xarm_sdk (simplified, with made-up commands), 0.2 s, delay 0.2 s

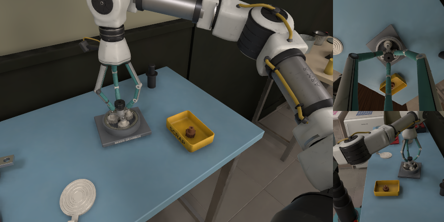R 590 -25 100, 0 0 -100, 31 -95 0, 39, tips 0 -26 199, 23 13 200, -23 13 200. Camera 56 133 521, 66 -40 -63, -49 -87 4
arm.set_servo_cartesian([590.3, -25.4, 100.2, -179.9, -0.1, 18.3])
arm.set_gripper_position(192)
arm.move_thumb(0.0, -25.8, 199.2)
arm.move_index(22.8, 12.9, 199.5)
arm.move_middle(-22.8, 13.3, 199.6)

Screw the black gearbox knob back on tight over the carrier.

arm.set_servo_cartesian([590.1, -25.6, 100.4, -179.8, -0.1, 79.1])
arm.set_gripper_position(190)
arm.move_thumb(0.0, -25.1, 199.3)
arm.move_index(22.3, 13.2, 199.6)
arm.move_middle(-22.1, 12.7, 199.6)
